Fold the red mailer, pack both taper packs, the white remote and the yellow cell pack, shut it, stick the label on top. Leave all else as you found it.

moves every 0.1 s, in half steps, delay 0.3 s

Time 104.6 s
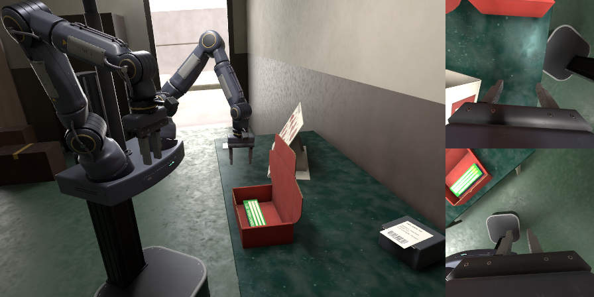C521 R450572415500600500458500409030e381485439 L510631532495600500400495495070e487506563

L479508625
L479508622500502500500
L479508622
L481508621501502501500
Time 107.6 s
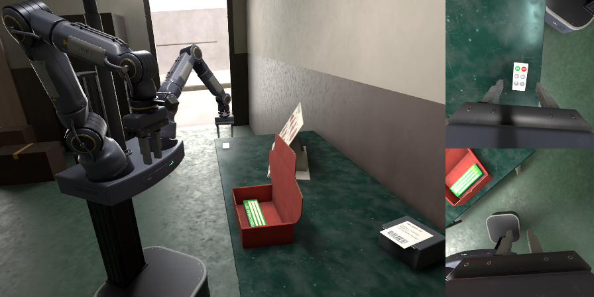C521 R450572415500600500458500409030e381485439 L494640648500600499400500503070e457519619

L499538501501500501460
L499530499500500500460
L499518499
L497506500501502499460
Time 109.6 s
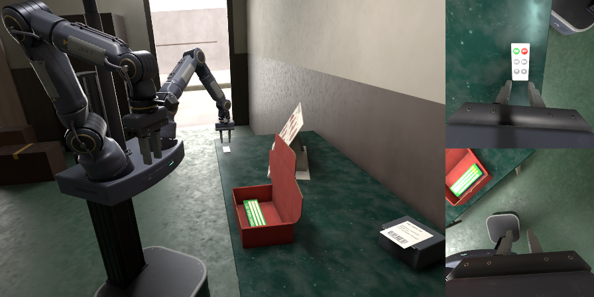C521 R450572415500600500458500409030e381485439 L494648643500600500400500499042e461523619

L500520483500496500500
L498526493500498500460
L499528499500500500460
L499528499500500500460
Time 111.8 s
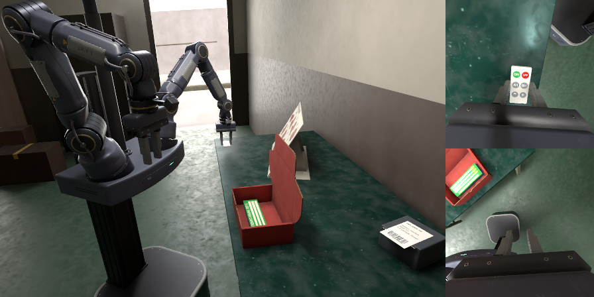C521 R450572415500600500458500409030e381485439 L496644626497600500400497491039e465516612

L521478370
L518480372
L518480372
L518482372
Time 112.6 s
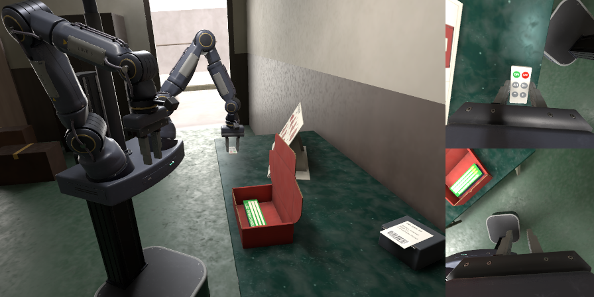C521 R450572415500600500458500409030e381485439 L503635574494600500401494491039e476504586

L516484371
L515486370
L515488370499498499500
L513488371
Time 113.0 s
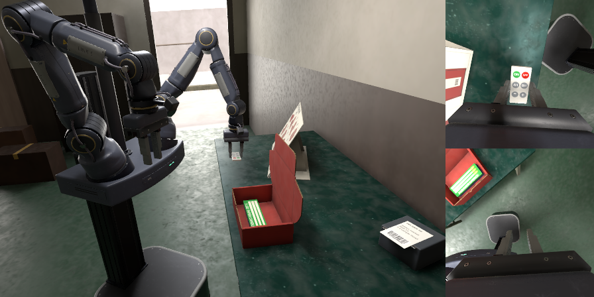C521 R450572415500600500458500409030e381485439 L506631548495600500400495491039e481503572

L515488370499500496500
L515490372
L515492372500500497500
L516494368500500497500
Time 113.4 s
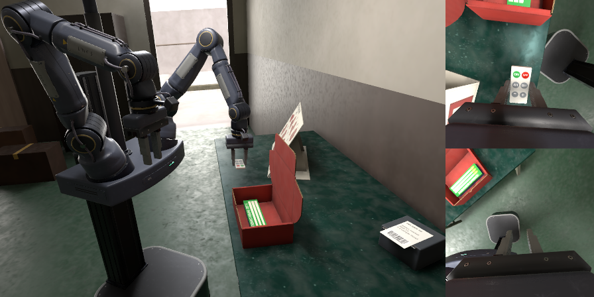C521 R450572415500600500458500409030e381485439 L509629521496600500401496490039e485504556

L518496370
L518498372500500497500
L519502374
L521504375497500497500
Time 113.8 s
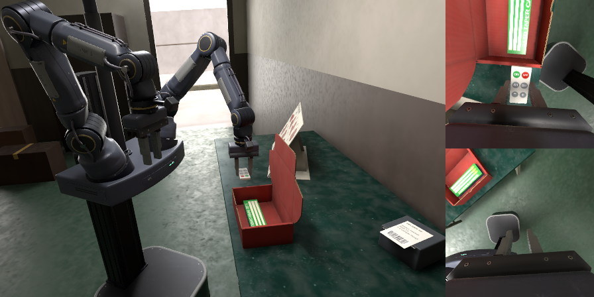C521 R450572415500600500458500409030e381485439 L512628494498600501400498491039e487508540

L523506372497500497500
L525508379
L524510392
L523508416
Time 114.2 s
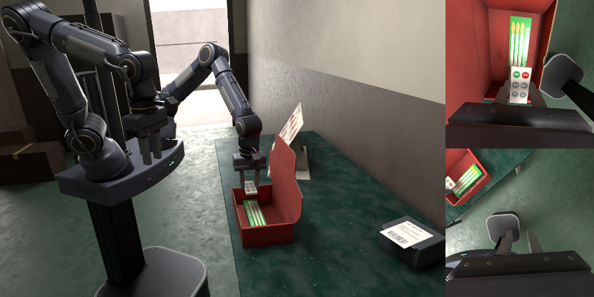C521 R450572415500600500458500409030e381485439 L516629468499600500400499491039e489518522

L513504449
hold
hold
hold
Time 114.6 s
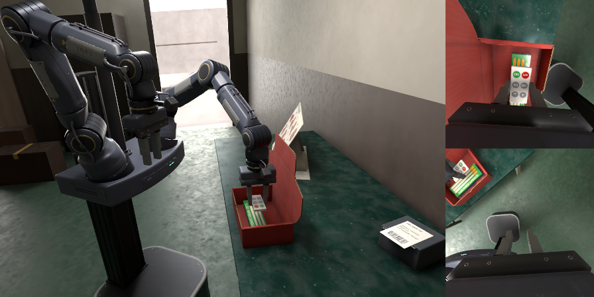C521 R450572415500600500458500409030e381485439 L521631447500600500400500491039e488531508

hold
hold
L500500503
L501500504
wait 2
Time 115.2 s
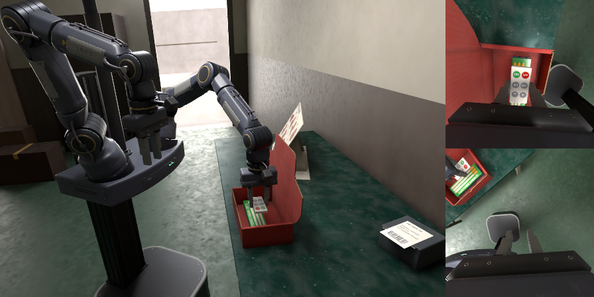C521 R450572415500600500458500409030e381485439 L521631446500600500400500491039e488533506

hold
L499530504
L499562504
L499576504
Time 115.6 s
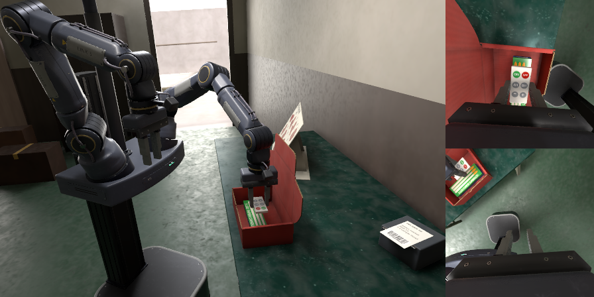C521 R450572415500600500458500409030e381485439 L521631446500600500400500491039e488533506

L499564501
L499546501
L499532501500500500513
L499516501
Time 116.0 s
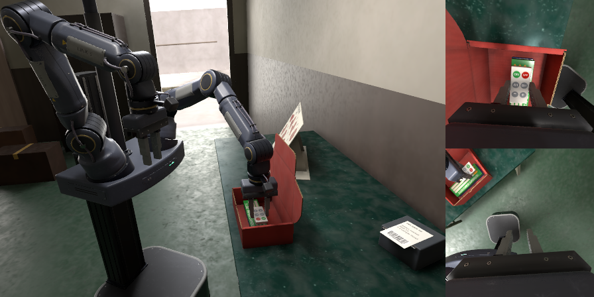C521 R450572415500600500458500409030e381485439 L521643447500600500400500491039e490539504

hold
hold
hold
L500498503
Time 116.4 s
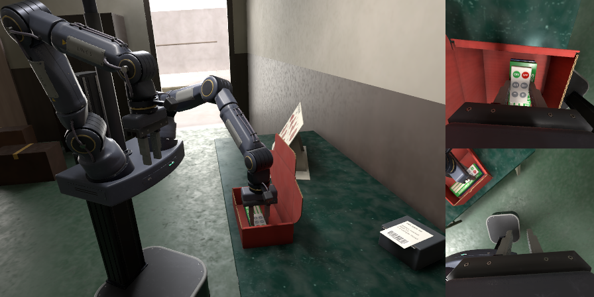C521 R450572415500600500458500409030e381485439 L521648447500600500400500491039e490544503

hold
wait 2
L499456501
L497414506500498497528
L493396527498488490500
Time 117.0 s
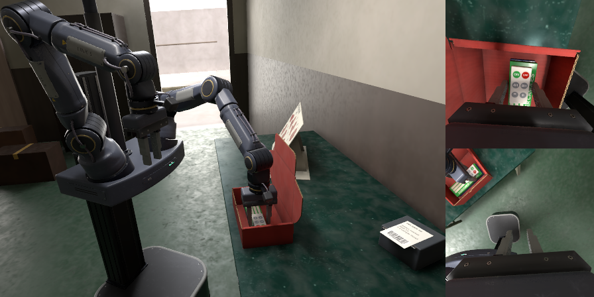C521 R450572415500600500458500409030e381485439 L521649447500600500400500491052e490544503

L487408557497478483500
L483432589497472483500
L481454612497472486500e471402567
L482472630497472489500
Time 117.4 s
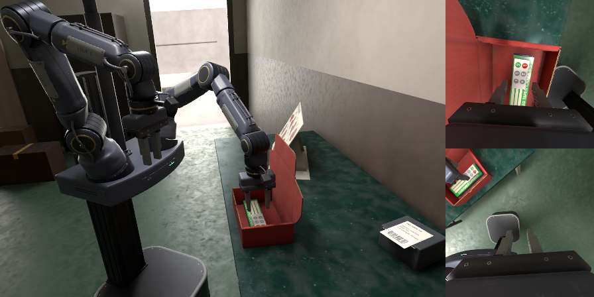C521 R450572415500600500458500409030e381485439 L521633450504600500401504485059e488533506

L485482633498474493500
L488490633499476496500
L491492633500476497500
L494496636499476499500
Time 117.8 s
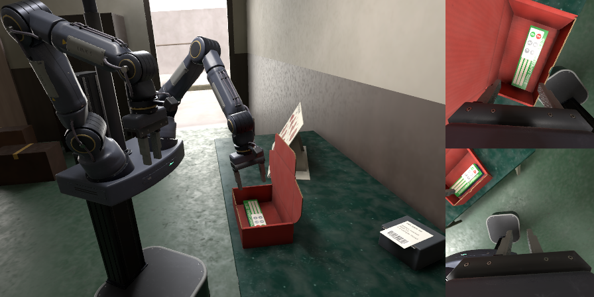C521 R450572415500600500458500409030e381485439 L518624473515599498407513465080e482511519

L498498634500478500500
L504500637500478500500
L505500636499478501500
L508502633500478503500
